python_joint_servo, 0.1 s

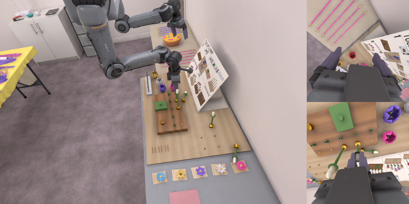R joints -9 -7 -28 89 60 -78 150, 320 -98 159, 0 0 -100, 6 100 0, 12. L joints -3 8 -10 109 47 -97 3, 423 281 297, 17 1 -99, 61 -78 10, 94. Torso joints 717. Base. Camera 214 -925 928, -4 69 -72, 99 -8 -13
right.servo_j([-0.162, -0.121, -0.482, 1.552, 1.046, -1.364, 2.625])
right.gripper.move(0.012)
left.servo_j([-0.059, 0.146, -0.174, 1.904, 0.823, -1.691, 0.055])
left.gripper.move(0.094)
torso.move(0.717)
base.move(0.000, 0.000, 0.000)

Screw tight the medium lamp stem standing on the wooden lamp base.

right.servo_j([-0.162, -0.120, -0.482, 1.553, 1.045, -1.364, 2.624])
right.gripper.move(0.026)
